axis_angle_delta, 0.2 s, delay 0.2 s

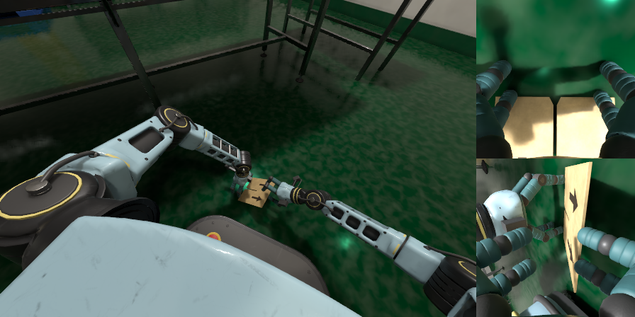R 416 35 109, 11 77 -63, -9 -63 -77, 39, tips 19 -28 112, 19 27 111, -19 27 111, -19 -28 112. L 431 157 13, 0 0 -100, 99 -14 0, 90, tips 19 53 131, 19 -53 131, -19 -53 131, -19 53 131. Base. Head 25 56. Camera 115 30 760, 51 24 -83, 42 -91 0

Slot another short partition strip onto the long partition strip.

right position: 0.1 1.6 1.5; rotation: 0.99 -0.12 -0.01 4.6; gripper: 4.2; thumb: 0.0 -0.1 0.0; index: 0.0 0.3 0.2; middle: 0.0 0.2 0.2; ring: 0.0 -0.1 0.0
left position: -0.1 -0.2 -0.3; rotation: 0.01 -0.03 -1.00 0.1; gripper: 9.0; thumb: 0.0 0.0 0.0; index: 0.0 0.0 0.0; middle: 0.0 0.1 0.1; ring: 0.0 -0.1 0.0
base: 0.0 0.0 0.0
